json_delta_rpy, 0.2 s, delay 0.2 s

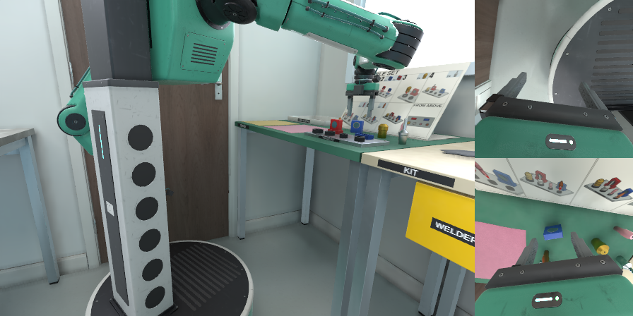R 684 -365 879, 0 0 -100, -11 -99 0, 69. L 83 263 362, 9 0 -100, -21 -98 -2, 110. Base. Camera -402 -665 941, 72 65 -24, 67 -74 1

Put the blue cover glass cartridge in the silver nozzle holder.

{"right": {"position": {"x": -0.1, "y": 0.8, "z": -16.5}, "grip": 0.54}}
